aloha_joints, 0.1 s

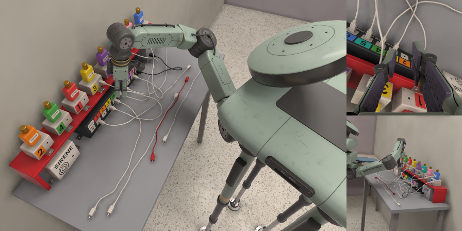R joints 25 113 -62 98 113 -104 28, 622 247 173, 10 13 -99, -82 57 0, 25. Torso joints 602. Base. Camera -11 538 894, 45 -40 -80, -67 -74 0
[0.433, 1.970, -1.086, 1.704, 1.981, -1.811, 0.483, 0.21, 0.602, 0.000, 0.000, 0.000]

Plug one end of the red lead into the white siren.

[0.423, 1.938, -1.065, 1.757, 2.003, -1.810, 0.386, 0.21, 0.600, 0.000, 0.000, 0.000]
